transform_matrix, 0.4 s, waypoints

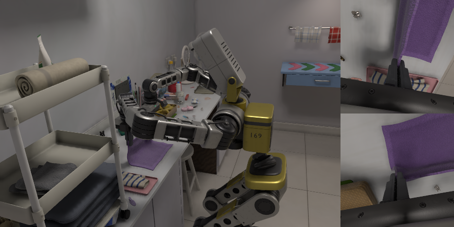R 463 -34 876, 5 0 -100, 3 100 0, 2. L 481 173 873, 5 -1 -100, -100 5 -5, 3. Base. Camera -159 1219 1492, 35 -86 -37, -93 -36 -6
right matrix: -0.999 0.028 0.045 0.463 0.028 1.000 -0.005 -0.034 -0.045 -0.004 -0.999 0.876; gripper: 0.002
left matrix: -0.054 -0.997 0.048 0.481 -0.999 0.053 -0.007 0.173 0.005 -0.049 -0.999 0.873; gripper: 0.003
base: 0.000 0.000 0.000

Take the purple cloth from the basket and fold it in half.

right matrix: -0.938 -0.211 0.273 0.392 -0.224 0.974 -0.016 -0.028 -0.263 -0.076 -0.962 0.838; gripper: 0.000
left matrix: -0.070 -0.935 0.347 0.414 -0.997 0.064 -0.031 0.184 0.007 -0.349 -0.937 0.835; gripper: 0.000
